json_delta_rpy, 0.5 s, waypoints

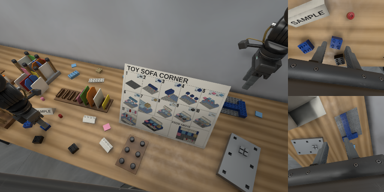R 549 -359 242, 0 0 -100, 93 -36 0, 42. L 376 523 48, 0 0 -100, -39 -92 0, 48. Base. Head 6 52. Camera 125 8 642, 61 6 -79, 10 -99 0

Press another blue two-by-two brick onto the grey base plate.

{"right": {"position": {"x": 0.0, "y": 0.1, "z": 0.0}}, "left": {"position": {"x": -0.8, "y": 0.9, "z": -23.6}, "rotation": {"roll": 0.0, "pitch": 0.0, "yaw": -0.5}}}
